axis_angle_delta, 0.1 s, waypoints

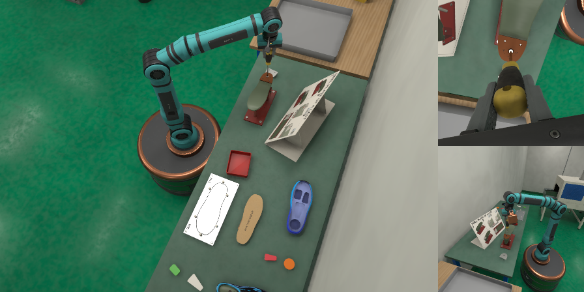R 536 257 322, 0 2 -100, -94 -35 -1, 31. Base. Camera 750 -811 1588, -21 38 -90, 95 31 -9

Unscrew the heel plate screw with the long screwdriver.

position: 0.0 0.0 -0.2; rotation: 0.00 0.00 1.00 34.0; gripper: 2.2
base: 0.0 0.0 0.0
